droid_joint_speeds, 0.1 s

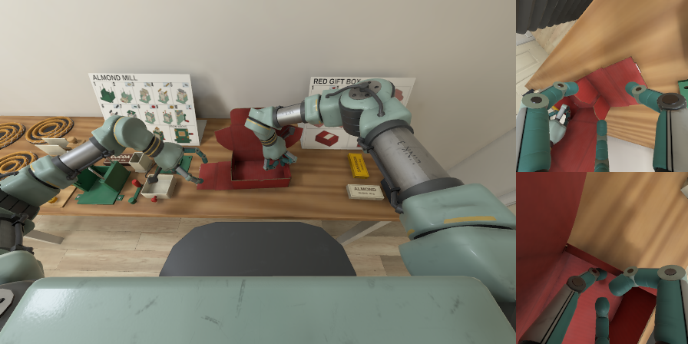R joints 89 6 -119 76 -124 101 38, 531 -101 52, 2 -41 -91, -100 -5 0, 9, tips 0 0 147, 16 10 109, -16 10 109. L joints 52 58 -59 107 -109 83 103, 455 221 103, 4 -54 -84, 5 84 -54, 78, tips 0 47 147, 41 -24 146, -41 -24 147. Torso joints 413. Base. Head 0 55. Camera 99 2 617, 57 0 -82, 0 -100 0

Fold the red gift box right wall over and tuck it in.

[-0.05, 0.32, 0.27, 0.21, 0.04, -0.18, 0.29, 0.93, 0.000, 0.000, 0.000, 0.000, 0.000, 0.000, 0.000, 0.000, 0.000, 0.02, -0.01, -0.01, -0.02, 0.01, 0.04, 0.02, 0.45, 0.000, 0.000, 0.000, 0.000, 0.000, 0.000, 0.000, 0.000, 0.000, 0.000, 0.000, 0.000, 0.00, 0.00, 0.00]
